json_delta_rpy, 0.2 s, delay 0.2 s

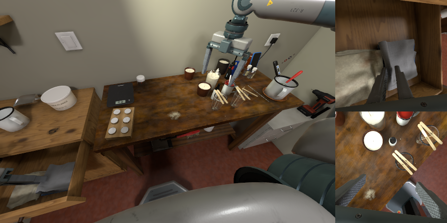R 518 -357 375, 0 0 -100, -86 -50 0, 128. L 361 545 54, 0 -48 -88, 0 -88 48, 20. Base. Head -14 50. Camera 128 -18 676, 62 -16 -77, -25 -97 0

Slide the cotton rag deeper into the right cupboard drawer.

{"left": {"position": {"x": -0.2, "y": 9.3, "z": 10.6}}}
